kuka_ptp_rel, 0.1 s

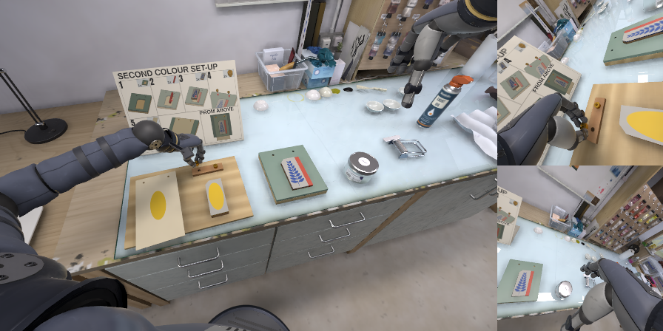R joints 107 41 -73 105 -104 97 -119, 537 -150 422, 0 0 -100, 100 0 0, 96, tips 15 -12 123, 21 106 124, 4 106 125, -13 107 122, -28 104 102. L joints 32 63 -44 107 52 -53 23, 531 314 70, 0 0 -100, -96 27 0, 7, tips 14 -35 124, 24 -58 125, 6 -58 125, -10 -41 57, -21 -41 53. Torso joints 833. Base. Camera 124 20 619, 61 16 -77, 26 -97 0

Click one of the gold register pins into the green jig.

L: PTP_REL {A1 0.58, A2 0.21, A3 0.35, A4 0.47, A5 0.60, A6 -0.89, A7 -0.03}
L: GRIP(0.0)
